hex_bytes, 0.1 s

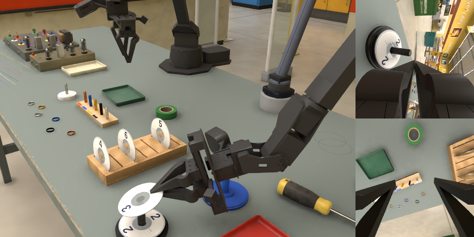R -136 256 889, -1 100 -1, 29 0 -96, 66. L -34 371 480, -95 31 -3, -31 -95 -1, 0. Camera 444, 0 44 90, 100 0 0

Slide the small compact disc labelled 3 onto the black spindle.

8008008008008008000008007EF814800800800FFF
